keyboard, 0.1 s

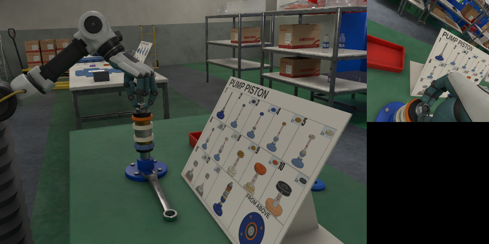R -120 204 880, 0 100 1, 98 0 -20, 18, tips 15 31 124, 24 64 125, 7 64 125, -10 40 66, -21 39 59. Base. Camera 1209, -1 29 96, 100 4 0

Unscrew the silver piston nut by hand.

> e1 x6 thumb 1 2 0 middle -1 -1 0
